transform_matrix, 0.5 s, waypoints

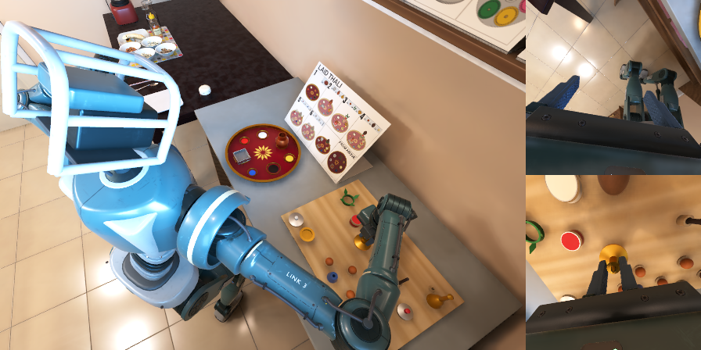R 323 -539 93, 1 0 -100, -53 -85 0, 21. L 247 329 238, 0 0 -100, 0 -100 0, 110. Base. Camera -77 -417 848, 48 31 -82, 53 -85 -1
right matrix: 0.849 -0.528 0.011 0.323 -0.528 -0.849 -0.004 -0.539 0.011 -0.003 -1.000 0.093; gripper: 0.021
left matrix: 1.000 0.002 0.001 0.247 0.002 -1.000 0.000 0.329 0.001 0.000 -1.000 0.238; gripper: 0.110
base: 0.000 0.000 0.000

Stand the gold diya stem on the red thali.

right matrix: 0.849 -0.528 0.010 0.388 -0.528 -0.849 0.000 -0.344 0.009 -0.005 -1.000 0.096; gripper: 0.011
